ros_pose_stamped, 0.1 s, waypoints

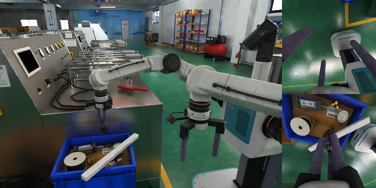R 779 -211 773, 0 0 -100, -50 -87 0, 23. L 469 209 855, 0 0 -100, 0 -100 0, 116. Camera 752 683 1252, -19 -92 -34, -98 20 -1
right_pose: {position: {x: 0.7793, y: -0.2106, z: 0.7729}, orientation: {x: 0.966, y: -0.258, z: -0.002, w: 0.000}}
right_gripper: {position: 0.0234}
left_pose: {position: {x: 0.4686, y: 0.2087, z: 0.8548}, orientation: {x: -1.000, y: -0.001, z: 0.000, w: 0.000}}
left_gripper: {position: 0.1160}

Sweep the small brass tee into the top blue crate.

right_pose: {position: {x: 0.8140, y: -0.1755, z: 0.6874}, orientation: {x: 0.999, y: -0.047, z: 0.000, w: 0.001}}
right_gripper: {position: 0.0177}
left_pose: {position: {x: 0.4687, y: 0.2089, z: 0.8546}, orientation: {x: -1.000, y: 0.000, z: 0.000, w: 0.000}}
